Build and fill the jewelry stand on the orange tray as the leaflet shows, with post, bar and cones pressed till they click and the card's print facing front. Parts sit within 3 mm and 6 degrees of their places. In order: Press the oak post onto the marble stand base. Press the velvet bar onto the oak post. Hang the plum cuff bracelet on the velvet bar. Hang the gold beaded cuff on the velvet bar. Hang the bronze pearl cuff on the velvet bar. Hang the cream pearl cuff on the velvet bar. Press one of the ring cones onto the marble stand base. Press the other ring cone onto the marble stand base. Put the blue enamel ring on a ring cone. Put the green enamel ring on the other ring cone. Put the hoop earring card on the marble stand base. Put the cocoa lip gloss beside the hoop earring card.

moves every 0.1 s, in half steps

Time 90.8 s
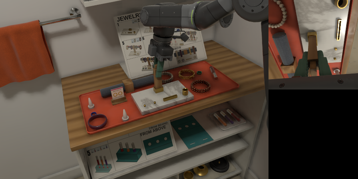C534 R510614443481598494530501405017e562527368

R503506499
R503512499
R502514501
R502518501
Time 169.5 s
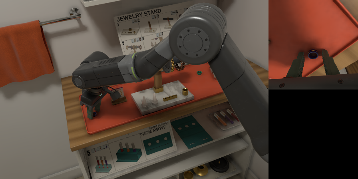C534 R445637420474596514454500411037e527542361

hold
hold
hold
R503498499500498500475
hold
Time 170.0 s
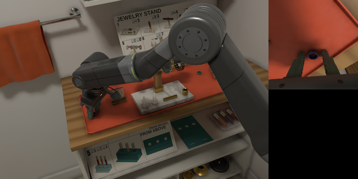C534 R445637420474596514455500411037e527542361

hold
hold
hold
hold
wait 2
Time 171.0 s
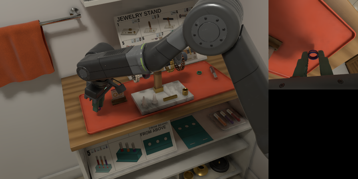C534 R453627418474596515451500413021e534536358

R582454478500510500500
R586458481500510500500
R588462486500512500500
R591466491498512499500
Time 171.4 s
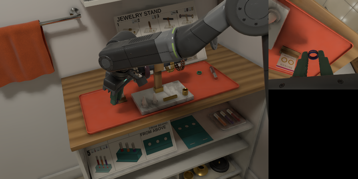C534 R469619415475595517445500417021e550526351

R594474502498510499500
R594480513501510498500
R591488524501512498500
R588494532500512500500
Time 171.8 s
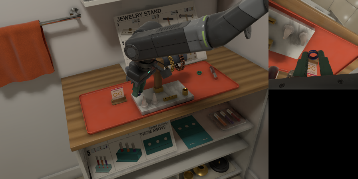C534 R492615418477595519437500422021e564520347

R580500533500510500500
R564506529501508498500
R541516521
R526520512500502500500
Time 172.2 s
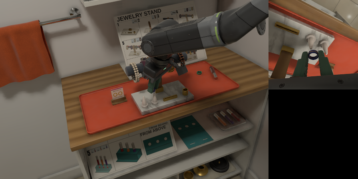C534 R504617423478596520433500425021e569519348

R511514504
hold
hold
hold
R503514499
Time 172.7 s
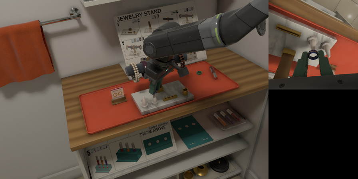C534 R505619424478595520433500426021e569519348

R503530499
R502538501500502500500
R503536499
R503530499
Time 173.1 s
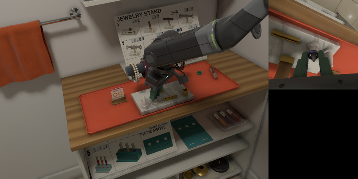C534 R505626424478596520432500426021e566520351

R503522499
R503512499
hold
hold
R500498500500500500512
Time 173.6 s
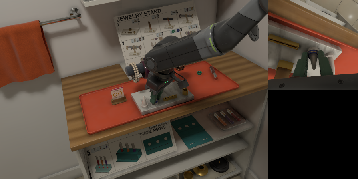C534 R505630423478596520432500426021e565521352

hold
hold
hold
hold
hold
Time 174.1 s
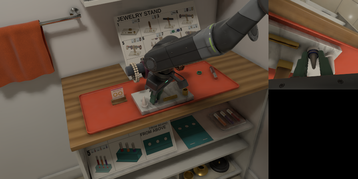C534 R505630424478596520432500426021e565521352

hold
hold
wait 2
R511466493500500500503
R525436487500502500500
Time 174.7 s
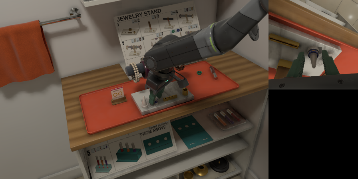C534 R506627423478596520432500426036e566520350

R556430488502508501500
R583444495502514501500
R600460502500518500500
R606474510500520500500
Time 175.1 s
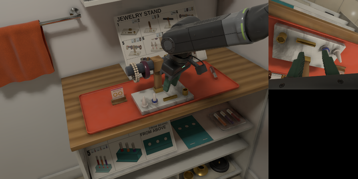C534 R522614422480595523426500433036e580516340

R605484527502520501500
R599492544502518501500
R584502566500518500500
R570510583500520500500
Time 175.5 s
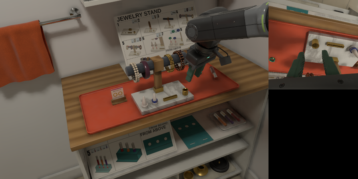C534 R542612429482595526418500443036e585516339

R558516594503520499500
R550518600503518499500
R543522604502518501500
R541524603502520501500
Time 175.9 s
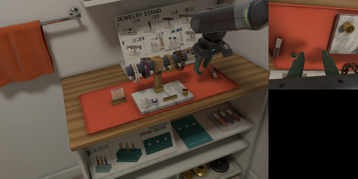C534 R554615449485595529411500455036e581518354

R538524598503518499500
R532526590503516499500
R522532570502514501500
R513534546502508501500
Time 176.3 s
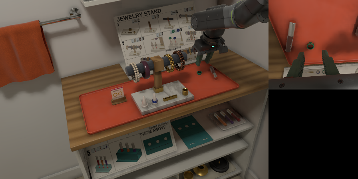C534 R562622471489595531405500468036e578524371

R506522521
R501506504
hold
hold
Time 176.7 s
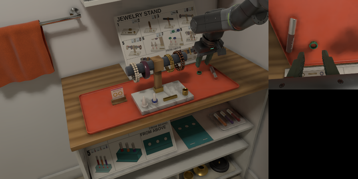C534 R563625474490594532405500469036e577526374

hold
hold
hold
R499498497
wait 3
R499516504
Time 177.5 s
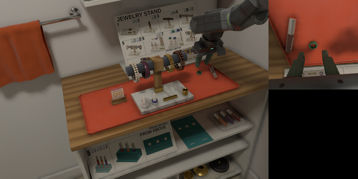C534 R563625474490594532405500469036e577526374

R496534511500502500500
R495542515
R496538513
R497530510502500501500
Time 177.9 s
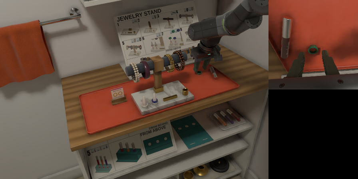C534 R562633477490594532405500470036e575529380

R498522506
hold
R501502498
hold
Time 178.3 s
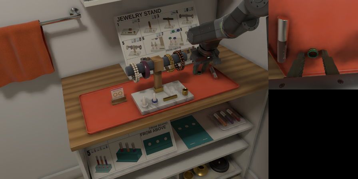C534 R561637478490594532405500470036e574530382

hold
R503498499500500500476
hold
hold
hold
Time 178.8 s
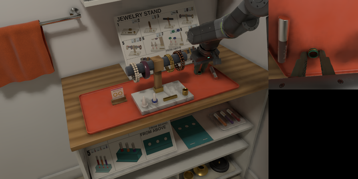C534 R561637478490594532405500470021e574530382

hold
hold
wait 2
R501470484500498500500
R502444467500494500500
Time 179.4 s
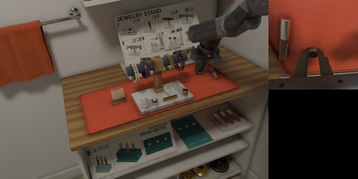C534 R561632476490594532405500469021e575529380

R502438440500490500500
R503446417500488500500
R504448407500486500500
R503452404500484500500
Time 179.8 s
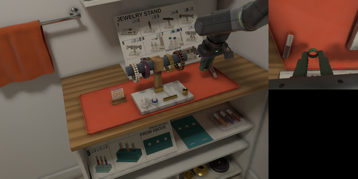C534 R562621458487594532408501460021e580521362

R492456405498484499500
R479458407497486501500
R456466415497486501500
R435476425498486499500
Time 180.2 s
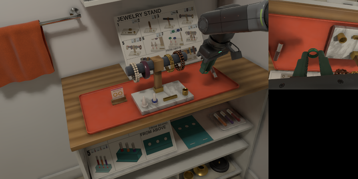C534 R554612439483594529414500450021e585516343

R418486441500486500500
R405496455499484502500
R399502468499484502500
R397506474500486500500
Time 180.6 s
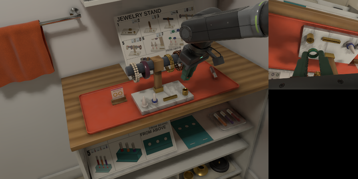C534 R536611430480594528419500441021e584516339

R396506476500486500500
R394506477499486502500
R396508476499484502500
R398508476499484502500
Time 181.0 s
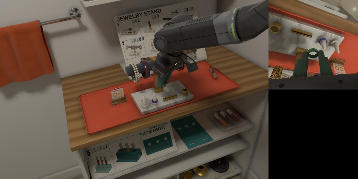C534 R511613424478594525427501432021e576517343

R406510479499488502500
R420512481499488502500
R445518487499492502500
R469522492499496502500
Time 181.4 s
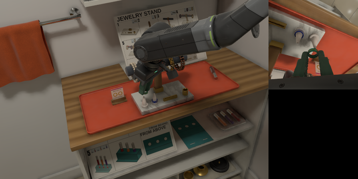C534 R495617421475594523432500427021e567519347

R488516498
R498504499
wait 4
R502500501
hold
hold
hold
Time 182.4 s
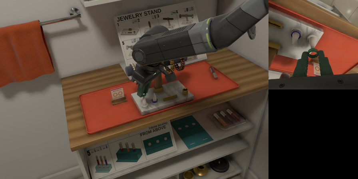C534 R494618421475594523432500426021e565520348

R504514499
R504532499
R502538501
R502536501
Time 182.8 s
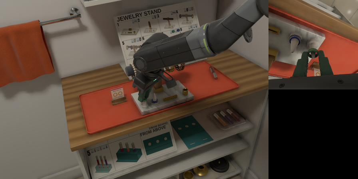C534 R494625421475594523432500426021e563521350

R503530499
R503522499
R503512499
hold
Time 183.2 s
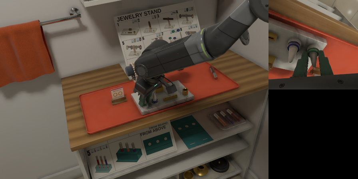C534 R495629421475594523432500426021e561522351

hold
R500500500501498498512
hold
R501500498500500500500
hold
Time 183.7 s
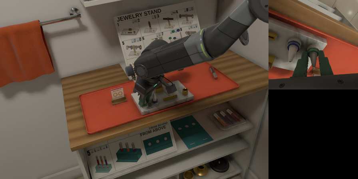C534 R494629421475594523433500426021e560522351

hold
R502498501
hold
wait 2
R508474494
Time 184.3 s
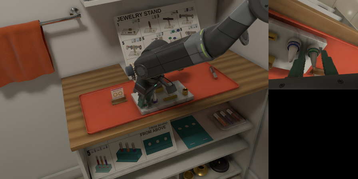C534 R494630421475594523433500426033e560522351

R512450487501502503500
R504444489508510507500
R490452497516518509500
R473470506521522513500
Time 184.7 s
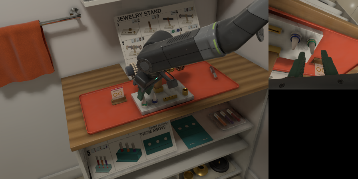C534 R495619420474591531427502431033e567519345

R460490515524524516500
R453500517524524516500
R453504517522524515500
R455504515524524516500
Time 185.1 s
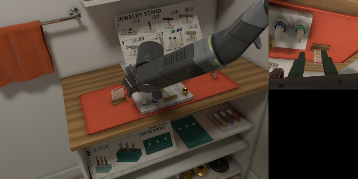C534 R485618423472581551416505447033e561521346

R455504515524524518500
R455504515524524518500
R458506520522524515500
R466514527519518514500
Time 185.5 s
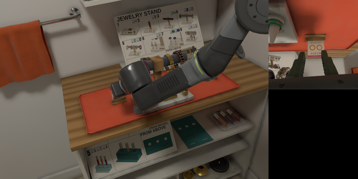C534 R475619427475567570407503464033e551525349

R476518530513512511500
R490510520506506506500
hold
hold
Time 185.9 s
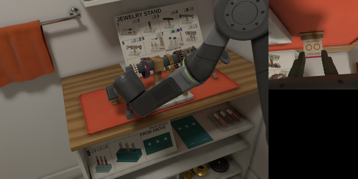C534 R471622431476562575405500470033e546528353

hold
R500506506500500500535
R498512514
R497514518
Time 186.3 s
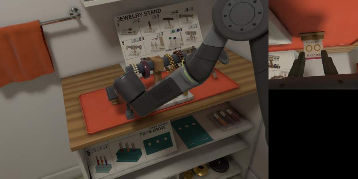C534 R471623433476562575405500469033e545529354

R497512518
R495510515
R495512515
R497512516
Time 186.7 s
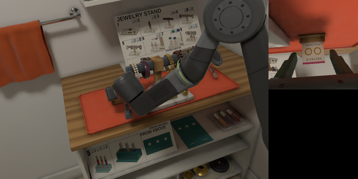C534 R470626436476562575405500469068e542531357

R497512516
R497512516
R497512518
R495510515
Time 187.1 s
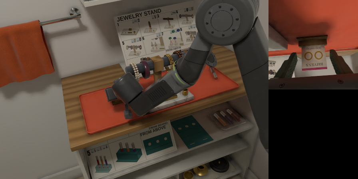C534 R469629440476562575405500470068e540533361

R496510511
R500506506
R501500503
hold
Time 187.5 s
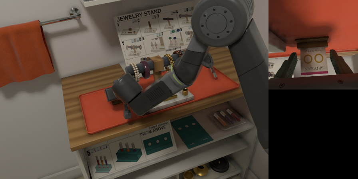C534 R468631442476562575405500469068e539534362

hold
R502498501500500500472
hold
hold
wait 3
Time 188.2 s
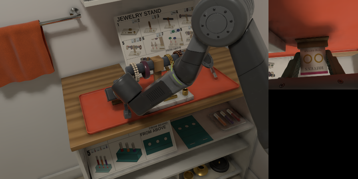C534 R468631442476562575405500469049e539534362

hold
hold
R501490498
R501482498
R501478498
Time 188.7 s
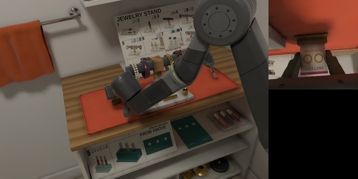C534 R468629442476562575405500469049e540534361

R503478497
R507476483
R513470464
R521462441
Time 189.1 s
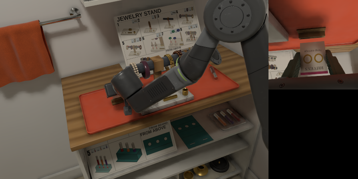C534 R470623437476562575405500469049e543530357

R530458425
R547456425
R564460436
R584470466
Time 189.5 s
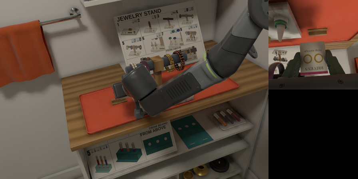C534 R481614421475561575405500469049e556522346

R599482493
R604490516
R604496529
R602502534
